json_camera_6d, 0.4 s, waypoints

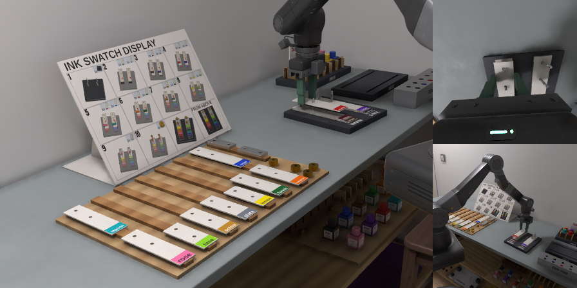R 256 -130 1666, 5 93 37, 70 -30 65, 39. Base. Camera 566, -4 -93 -37
{"arm": {"position": [0.256, -0.130, 1.666], "rotation": [-0.715, -0.229, 0.661, 0.698, -0.295, 0.652], "gripper": 0.039}, "base": [0.000, 0.000, 0.000]}

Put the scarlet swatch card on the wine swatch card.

{"arm": {"position": [0.256, -0.128, 1.667], "rotation": [-0.717, -0.230, 0.658, 0.696, -0.296, 0.655], "gripper": 0.000}, "base": [0.000, 0.000, 0.000]}
